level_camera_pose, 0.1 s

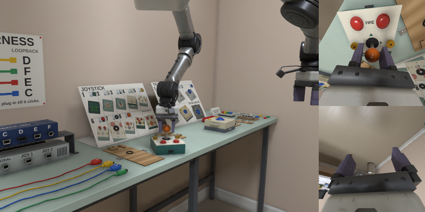R 538 114 938, 0 100 0, -5 0 100, 94. L 35 271 1107, 0 100 0, -100 0 6, 43. Base. Camera 362, 0 15 99, 100 -1 0
R635529485500600500495500600094 L509568527500600500400500506043 B500500500

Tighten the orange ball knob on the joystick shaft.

R634529485500600500495500600094
